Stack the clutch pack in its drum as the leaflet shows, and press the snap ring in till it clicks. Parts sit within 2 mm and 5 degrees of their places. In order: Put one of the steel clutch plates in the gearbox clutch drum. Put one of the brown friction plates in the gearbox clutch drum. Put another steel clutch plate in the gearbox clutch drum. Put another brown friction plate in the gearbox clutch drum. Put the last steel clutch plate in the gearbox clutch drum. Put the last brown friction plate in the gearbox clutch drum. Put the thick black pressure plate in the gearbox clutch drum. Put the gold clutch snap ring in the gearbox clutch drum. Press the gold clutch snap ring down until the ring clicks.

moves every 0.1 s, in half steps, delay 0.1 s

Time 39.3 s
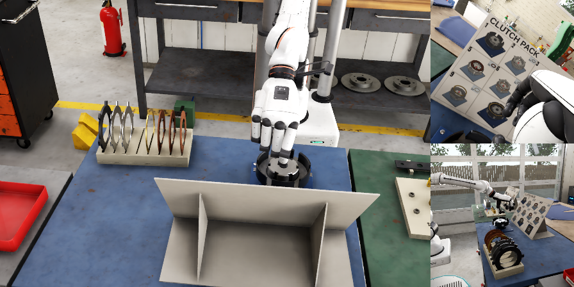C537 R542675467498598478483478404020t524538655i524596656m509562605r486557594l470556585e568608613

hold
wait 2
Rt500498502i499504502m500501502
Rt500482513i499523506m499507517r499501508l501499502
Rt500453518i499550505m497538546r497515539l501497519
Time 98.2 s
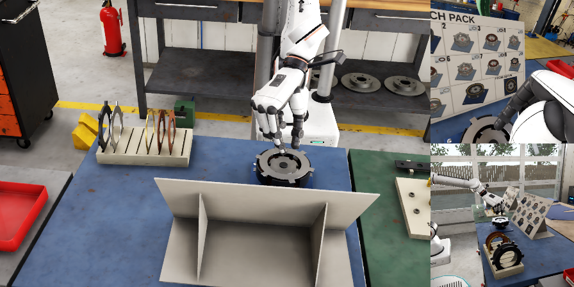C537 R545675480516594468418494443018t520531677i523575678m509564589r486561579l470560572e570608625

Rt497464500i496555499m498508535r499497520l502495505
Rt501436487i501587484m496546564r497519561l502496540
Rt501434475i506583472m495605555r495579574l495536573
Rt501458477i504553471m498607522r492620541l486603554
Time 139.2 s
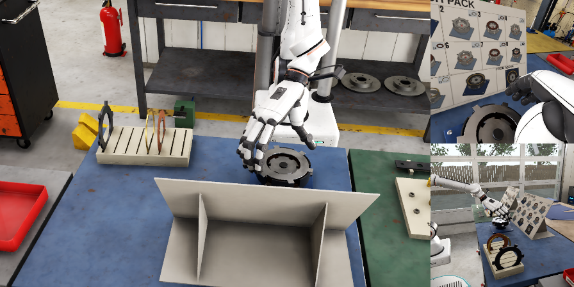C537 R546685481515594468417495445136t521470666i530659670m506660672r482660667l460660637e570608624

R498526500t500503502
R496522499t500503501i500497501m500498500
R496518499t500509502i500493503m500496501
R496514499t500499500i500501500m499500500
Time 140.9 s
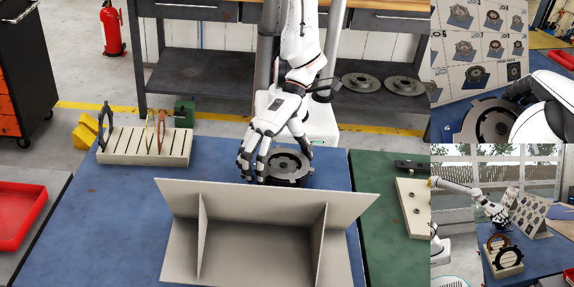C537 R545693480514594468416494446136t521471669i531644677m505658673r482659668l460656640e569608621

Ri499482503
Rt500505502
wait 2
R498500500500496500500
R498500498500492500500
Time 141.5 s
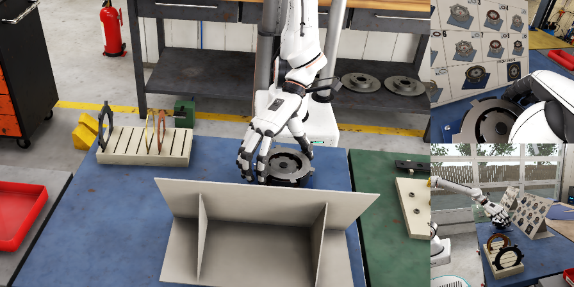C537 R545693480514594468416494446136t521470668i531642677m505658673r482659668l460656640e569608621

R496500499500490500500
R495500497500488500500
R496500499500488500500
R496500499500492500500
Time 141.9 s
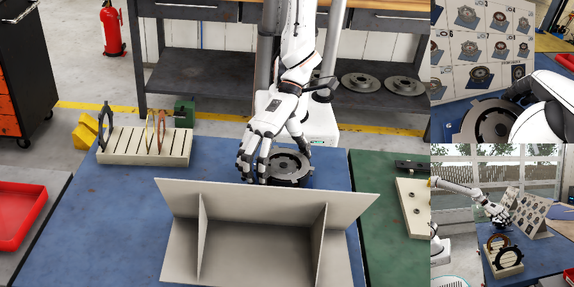C537 R544693480517594470421494439136t522470668i531642677m505658673r482659668l460656640e570608621

R498500500500496500500
hold
hold
R500500502500498500500
R500500502500492500500
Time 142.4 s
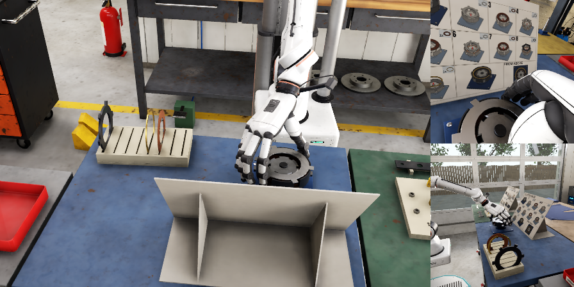C537 R544693479517594470423494437136t522470668i531642677m505658673r482659668l460656640e570608621

R500500500500488500500
R500500500500486500500
R500500500500484500500
R498504500
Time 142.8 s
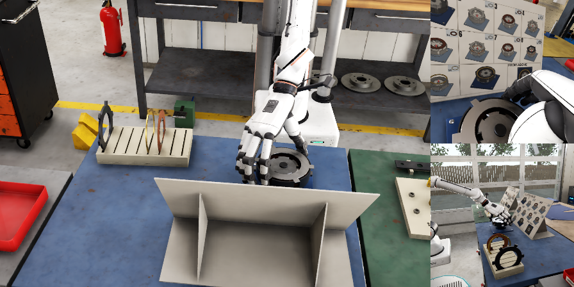C537 R544693479520594472428494431136t522470668i531642677m505658673r482659668l460656640e570608621

R498506500
R500508502
R500508502
R500510502
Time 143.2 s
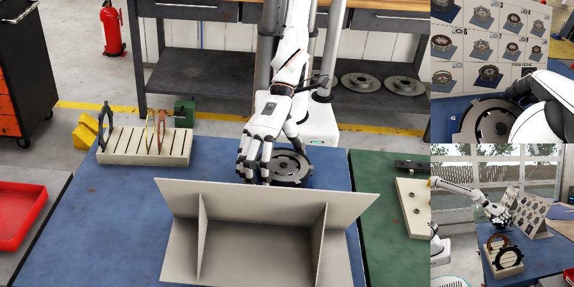C537 R544695479521594473431494428136t522470668i531642677m505658673r482659668l460656640e570608621

R500508502
R500504502
hold
hold
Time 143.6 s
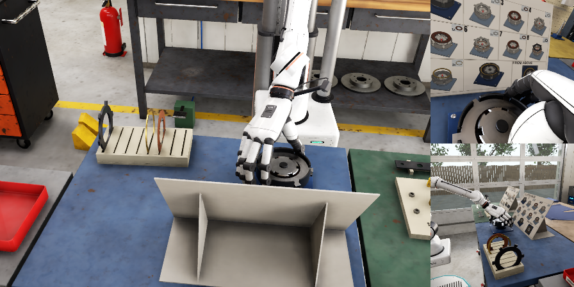C537 R544697479521594472431494428136t522470668i531642677m505658673r482659668l460656640e570608620

hold
R500498502t500503501i499491502
R500496502t500499500i500499500
R500494502t500499499i500501500m500501499r500501499l500501499
R500490500t500498498i500501500m500502498r500502498l500502498
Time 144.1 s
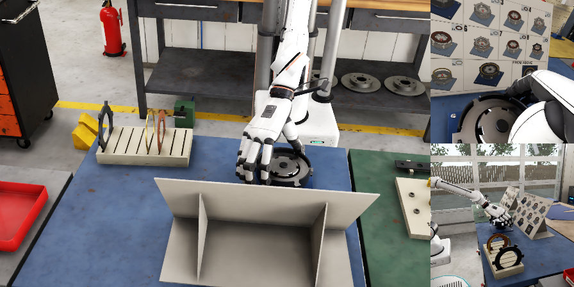C537 R544697479521594473431494428136t522470668i531644677m505658673r482659668l460656640e570608620

R500486500t500498498i500501501m500503498r500503498l500503498
R500484502t500497498i500502500m500504498r500504498l500504497
R500478502t500495495i499509497m500508494r500508494l500507494
R498470500t498497497i499514493l500506495
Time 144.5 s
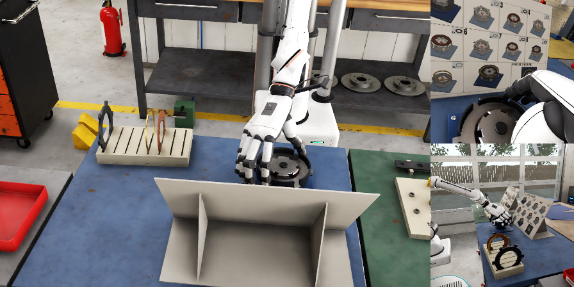C537 R544694479521594473431494428136t522467666i532646677m505661671r482662665l460660637e570608621

R498468500t500501499i499516491m500503497r500503497l500505496
R500468502t500504502m500499501r500499501l500501499
R500472502t501505503m500497503r500497503l500497502
R500476500i500501499
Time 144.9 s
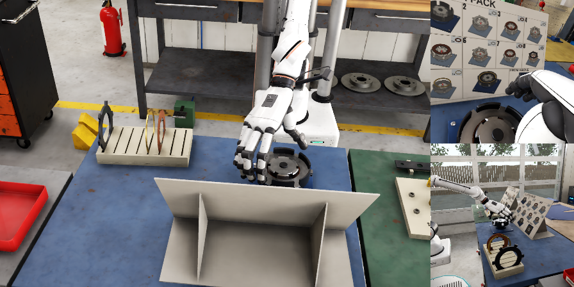C537 R544688479521594472431494428136t521466664i530663668m505667666r482667661l460663634e570608623

R500486500
hold
Rl499504497
hold
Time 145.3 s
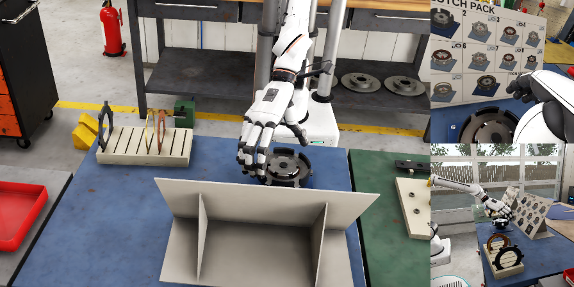C537 R544685480521594473431494428136t522469666i530664667m505664669r482665663l461657639e570608623

R496498501t500499499m500501499r500501499l499504496
R485496505500498502500
R471492509503498506500
R446484517506498511500
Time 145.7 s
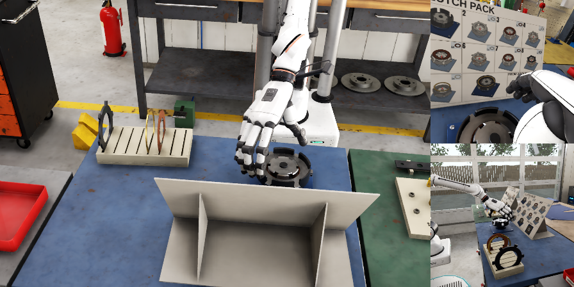C537 R543684480520594473432494427136t522468665i530664667m505665668r482666663l461659637e570608623

R423478525509498515500
R400474535510496521500
R390474545512494524500
R385472551516494526500
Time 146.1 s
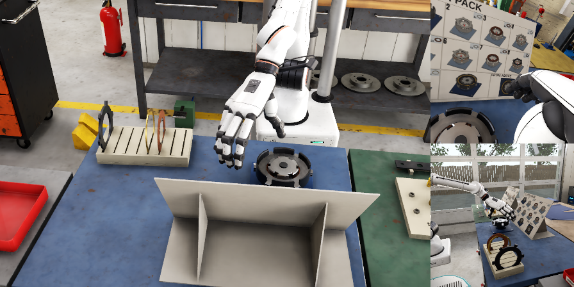C537 R527680485511597479434491425136t522468665i530664667m505665668r482666662l461658638e571608623

R384472556519492527500
R388476557519490529500
R391476563521486531500
R397478562524480533500
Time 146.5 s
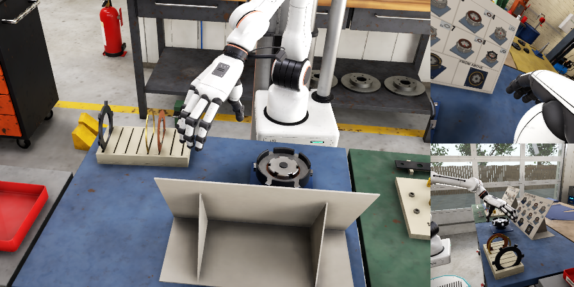C537 R500675497492599491442488420136t522468665i530664667m505665668r482666662l461658638e572608622

R396478560528476534500
R403482551531468538500
R413484541533460541500
R430490528531460539500
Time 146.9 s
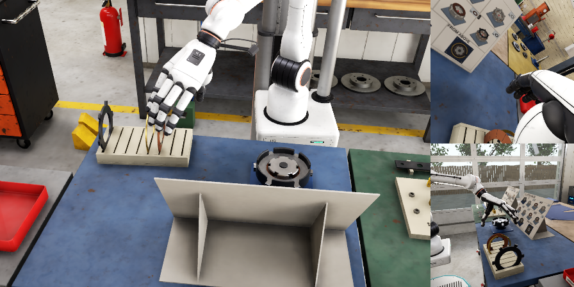C537 R477670510469595505462492408136t522468665i530664667m505665668r482666662l461658638e571608619

R446496515526464534500
R464500506518474525500
R478502504513484516500
R490500502508492509500
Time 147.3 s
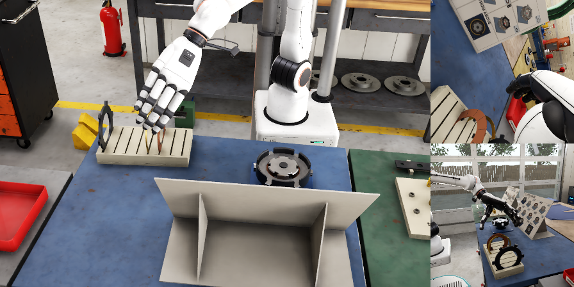C537 R463668514444582510489505401136t522468665i530664667m505665668r482666662l461658638e569607616

hold
hold
hold
R501514504t500505503i499495504m500494504r500494504l499486510
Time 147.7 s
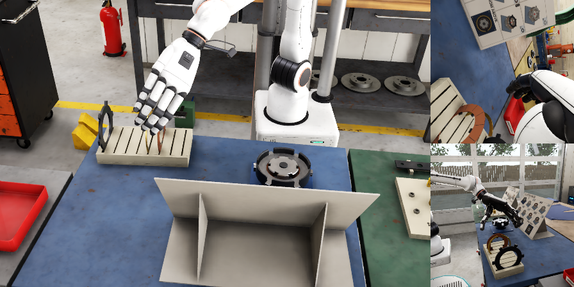C537 R461668514441580511492508401136t522468665i530664667m505665668r482666662l461658638e568607616

R502532510t500511507i499489507m500489507r500489508l500481512
R502556514t500511507i500487508m500488508r500488508
R505576517498500500500t500508505i500487507m500488506r500488506l500492504
R505580515t500505503i500488504m500488503r500487503l500495502
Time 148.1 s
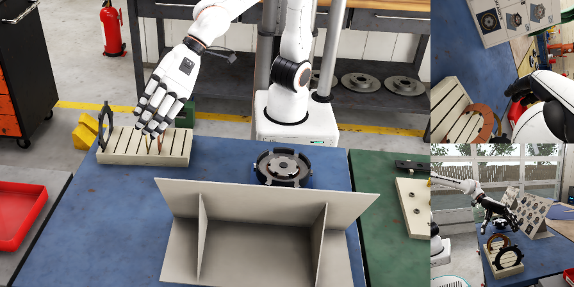C537 R462675516441580511492508401136t521477671i530654674m505655674r482656670l461639650e569607616

R502568514t500508504i500488503m500488502r500488502
R502550510t500510503i500491501m500490501r500489500
R501532506t500511502i500490500m500489500r500489500
R503512504t500509501i500502500m500495500r500495500
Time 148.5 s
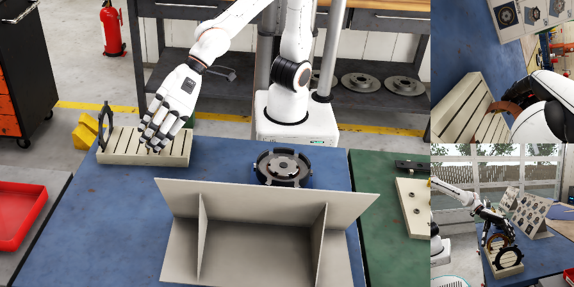C537 R462691519441580511491507401132t521487676i530639678m505640678r482640673l462630654e568607616

Rt500501500m500495500r500502500
R500500502t501505501i500496500m501500500r500499500l499503499
Rt500512502i500489501m500498500r500498500l499504498
Rt500519503i500488501m500497500l499503499
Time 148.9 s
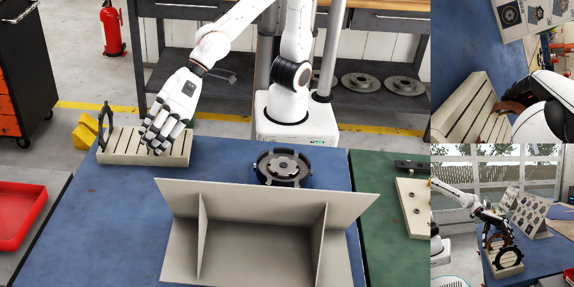C537 R462692519441580510492507401122t521494677i530639679m506634678r482637673l462631654e568607616

Rr500497500
Rt501517502i499488501m500497500l499501500
Rr500497500
Ri499486501r500497500
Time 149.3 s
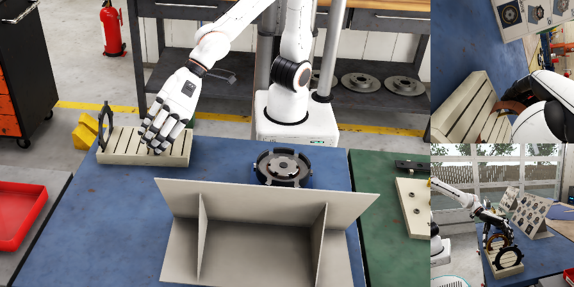C537 R462692519441580511491507401116t521497678i530638678m506631678r482633672l461633653e568607616

hold
hold
Ri500486502m500508500r500507499l501507497
Rr500508499l501504498
Rm500508500r500508499l499503499
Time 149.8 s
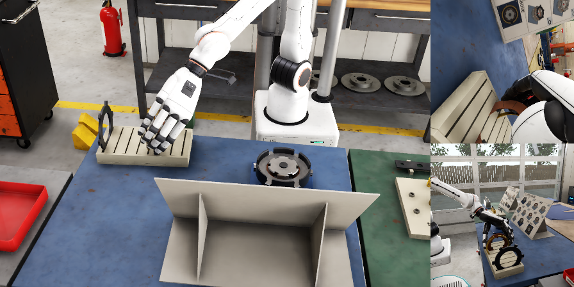C537 R462692519441580511491507401117t521498678i530638677m506634678r482635672l461636652e568607616

Rm500508499r500508499l498502499
Rm500508499r499508499l498504498
Rm500508499r499508498
Rm500508499r499508498l499506497
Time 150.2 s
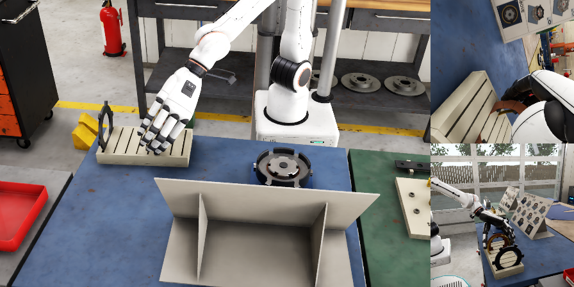C537 R462692519441580511491507401122t521498678i530638677m506644677r482644671l460638650e568607616

Rm500508498r500507498l499506497
hold
hold
hold
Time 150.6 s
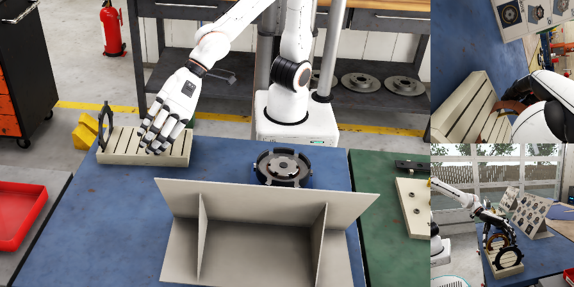C537 R462692519441580511491507401127t521498678i530638677m506654675r481653668l458645647e568607616

hold
hold
R502498498
hold
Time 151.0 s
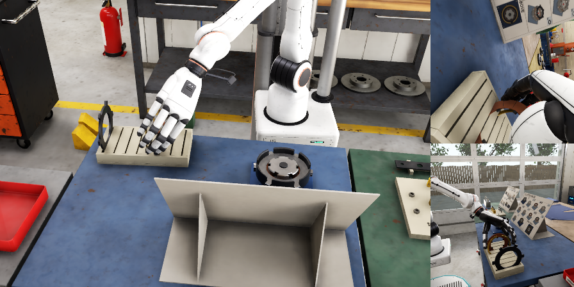C537 R462692519441580511491507401127t521498678i530639677m506654675r481653668l458645647e568607616

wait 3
R502498500
R502496500
R502482500
R502464500
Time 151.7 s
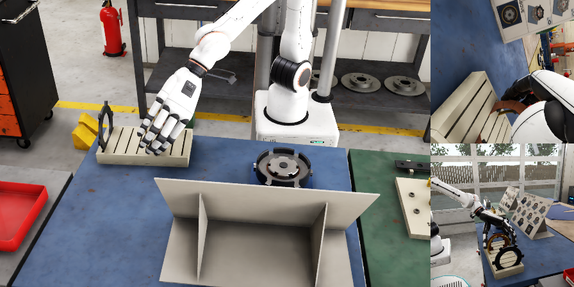C537 R462692519441580511491507401127t521498678i530639677m506654675r481654668l458645647e568607616

R502434500
R504412499500498498500
R522398488499500496500
R542402475500500490500
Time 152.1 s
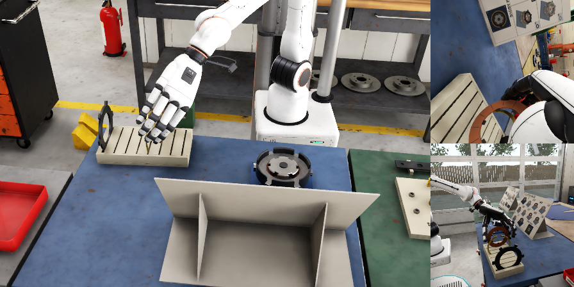C537 R463679519441580510492507401127t521498678i531639677m506654675r481654668l458645647e570607618

R564428461498502474500
R579458450495502458500
R583480448495502446500
R577490451494502440500
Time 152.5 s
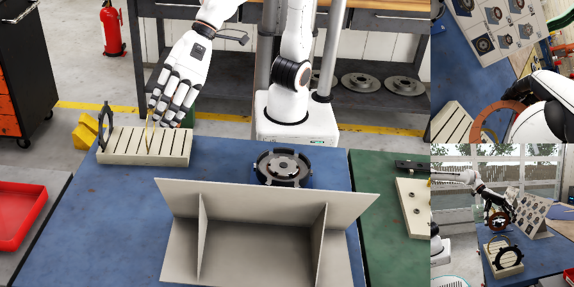C537 R477664511456589509493506400127t521498678i531639677m506654675r481654668l458645647e569607617

R573498453493504434500
R570506456493504432500
R568512458493502430500
R568514460493502430500
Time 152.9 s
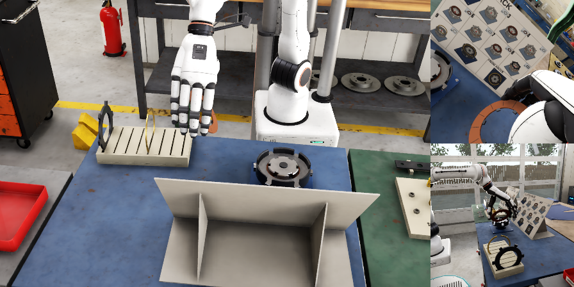C537 R496663500500600505494505400127t521498678i531639677m506654675r481654668l458645647e560608607

R568516460493504430500
R572520460493504432500
R578528459493504434500
R587534459494504438500
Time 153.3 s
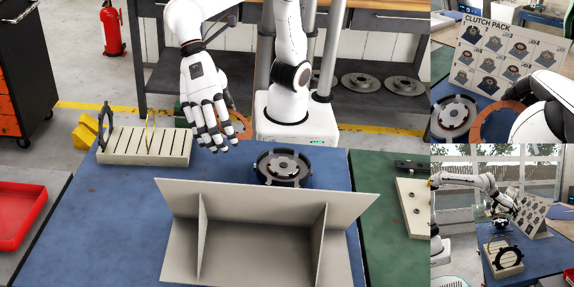C537 R513666491548587501495503400127t521498678i530639677m506654675r481654668l458645647e551611598

R595540460496502450500
R601546461495502460500
R593554472498504476500
R575558488
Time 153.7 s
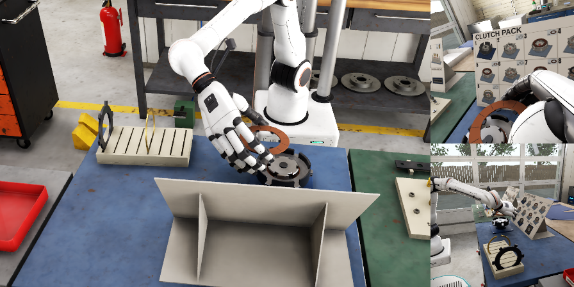C537 R535673482577564498496502400127t521498678i530639677m506654675r481654668l458645647e549613593

R547548502500502498500
R518536509
R503520508
hold
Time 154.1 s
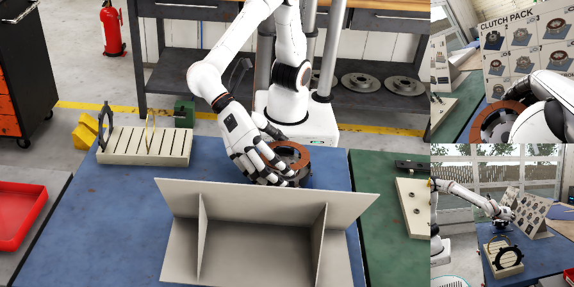C537 R546683481580560497495502400127t521498678i530639677m506654675r481654668l458645647e551612593

hold
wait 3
R501498504
hold
hold
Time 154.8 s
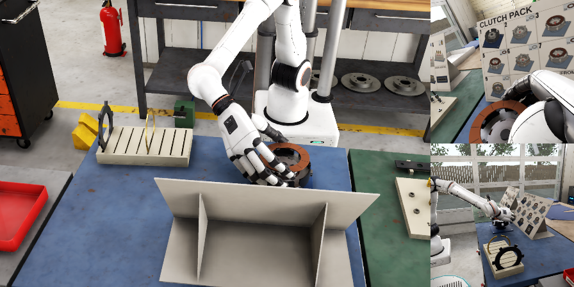C537 R546684481580560497494502400127t520498678i530639677m506654675r481654668l458645647e551612594

hold
R500500502500500502500
R500502500501500506500
R500502500501500506500
R500502500501500504500
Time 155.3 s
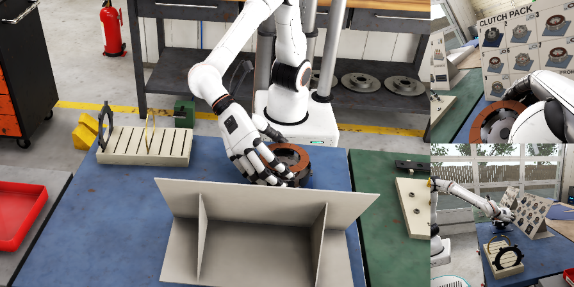C537 R546685481579562497494503400127t520498678i530639677m506654675r481654668l458645647e552612594

R500502502
R502500502500500502500
hold
R500498502
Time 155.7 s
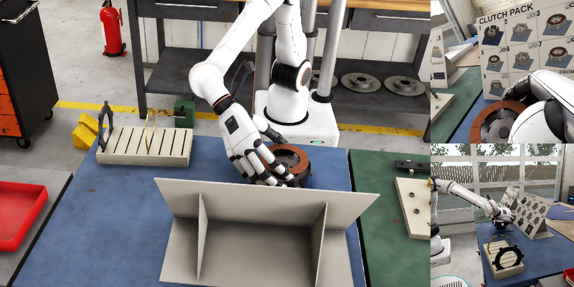C537 R546686481577563497494503400127t520498678i530639677m506654675r481654668l458645647e552612594

Rt501511502i499489502m500503500r500501500l499504498
R500498502500498500500t500504501i500496501m500501500l500501499
R500498502502498500500t500499500i500501500l500499500
R500496502t500499500i500501500m500500499r500501499l501499500
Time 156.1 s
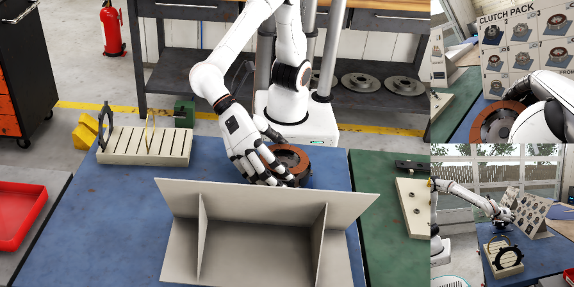C537 R546686481577564498495503400129t520497678i530639677m506656675r481654668l458648646e552612594

R500492502t500499500i500502500m500501498r500502498l500502499
R500490502t500498500i500502500m500503498r500503498l500503498
R500490502t501490498i500507500m500507496r500509494l501508495
R500484502t501489497i500510498m500505497r501509496
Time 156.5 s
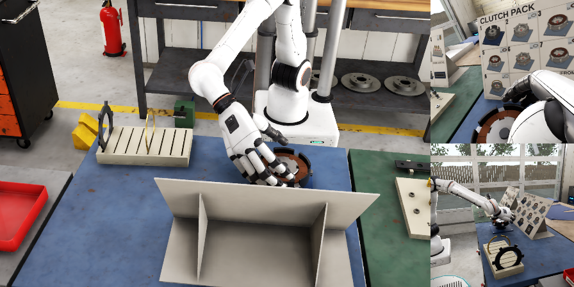C537 R546685481577564499495504400133t520495678i530642677m506656673r481656667l458648645e552612594

R500478502t501491497i500506498m500501499r501506498l501504498
R500468502t501495498m500498501r501501501l501499500
R496460503m500496503r500498502l501497502
R487452504m500496503r500497503l501497502
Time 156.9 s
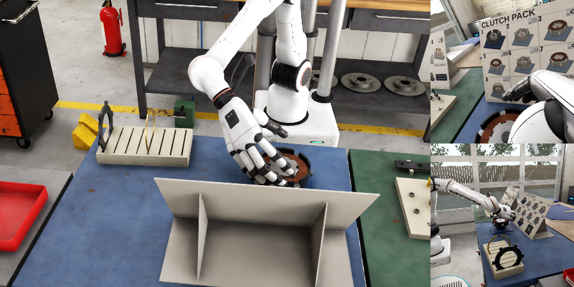C537 R546680481577564499495504400136t521484674i530645678m506660671r482665663l459654641e553612595

R476450504m500496503r500496503l500497502
R466458506i500506498m500496503r500495503l500497502
R463472508m500496502r500495503
R471488507t500499500m500496502r500496503
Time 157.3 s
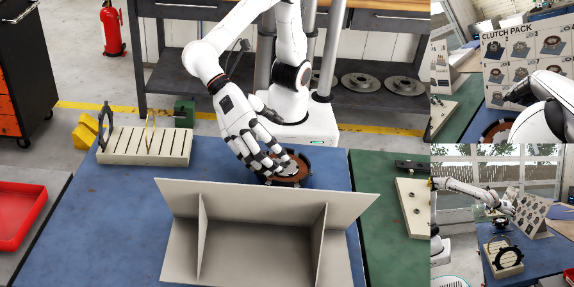C537 R541670482577564499495504400136t522483674i530646678m506655675r482660667l460650644e552612596

R480496503r500496502
R490500502r500496502
R498498502r500496502
hold
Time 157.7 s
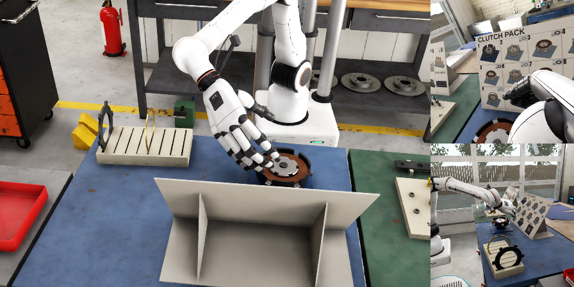C537 R536669483577564499495504400136t521482674i530649677m506651677r482655670l460649644e550612595

hold
hold
Ri499501499m500491500r500497501
R500498502t500501501i496501500m500454492r500469502l501488506
Rt500502501i493501499m501422462r501424480l505447508
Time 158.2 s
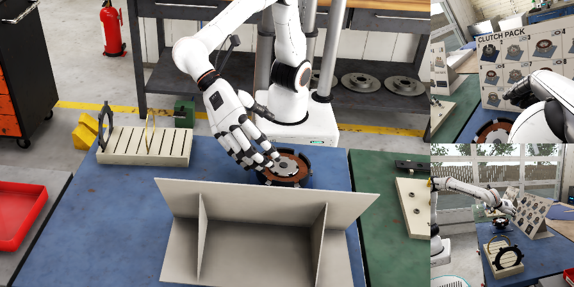C537 R536669483577564499495504400136t521482674i530648677m506649677r482652672l460649644e550612595

Ri493501499m503430439r503416443l510413479
Rm504463446r503445427l508426443
Rr502482452l505466436
Rm500497490r501498483l501495467
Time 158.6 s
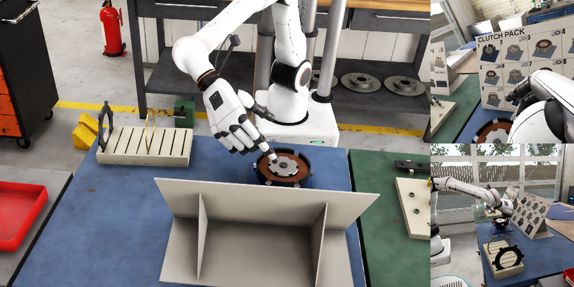C537 R536669483577564499495504400101t522484675i522649676m509564619r485559617l469560623e550612595

Rm500499493r501500497l501500492
R500498502t500508502i500498501r500501494l501501495
R490490502505502503500t500514502i500492502l500501495
R478478502511506506500t500516501i500489501
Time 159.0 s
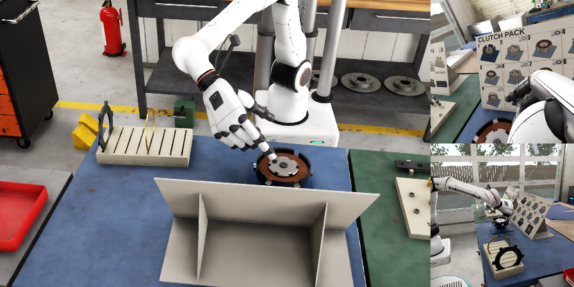C537 R536669483577564499495504400098t522486676i521647677m509562606r486557598l470555588e550612595

R464468502518510509500t500511500i500489501r500500499
R451462500523512514500t500509500i500489500
R441462502523514516500t500511500i500488500
R440464504523516516500t500512500i500489500
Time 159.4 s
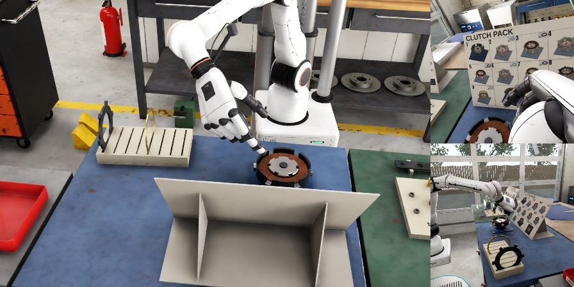C537 R528663483573569502487516402073t522503677i521633678m509562606r486557594l470556585e549613593

R438468504523518516500t500510500i500489500
R436472505521520517500t500509500i500489500
R434478507519520517500t500509500i500489500
R435480511517520515500t500509500i500488500
